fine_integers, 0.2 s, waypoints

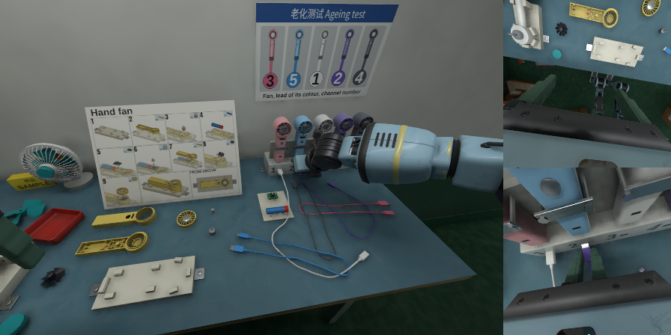R 716 -233 36, 61 4 -79, 5 -100 -2, 15. L 355 300 236, 0 0 -100, 0 -100 0, 110. Base. Camera 220 -9 452, 79 -8 -61, -10 -99 0
71597,-23340,3604,-29426,-625,-10078,1469,35460,30012,23617,31413,25,38,11000,0,0,0

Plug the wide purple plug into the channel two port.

71616,-23345,3758,-29350,-624,-10288,0,35647,30031,23546,31409,24,9,11000,63,6,9
